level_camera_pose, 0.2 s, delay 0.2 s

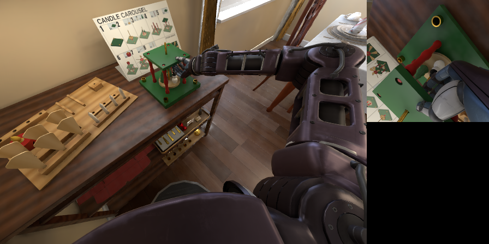R -25 312 519, -71 -9 70, 1 99 15, 6, tips 13 28 104, 19 47 105, 2 46 104, -9 44 101, -23 44 92. Base. Camera 484, 0 84 54, 100 0 0
R494578380429491570501599515006t500500500i500500500m500500500r500500500l500500500 B500500500

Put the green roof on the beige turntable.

R494580380429490570501599515000t500530485i498487495m502490495r501494497
